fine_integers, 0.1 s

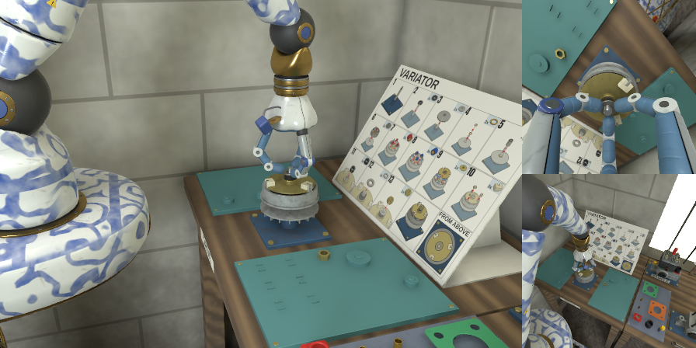R 488 59 917, 0 0 -100, -19 98 0, 20, tips 0 -19 133, 15 8 133, -15 9 132. Base. Camera 205 -702 1265, 26 88 -40, 96 -29 0
48804,5929,91714,-3012,31239,-33,1957,0,-1870,13260,1514,818,13257,-1520,856,13230,0,0,0

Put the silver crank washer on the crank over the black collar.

48812,5930,91723,-3012,31237,-32,2387,0,-2171,13260,1714,918,13257,-1720,956,13230,-13,-3,1
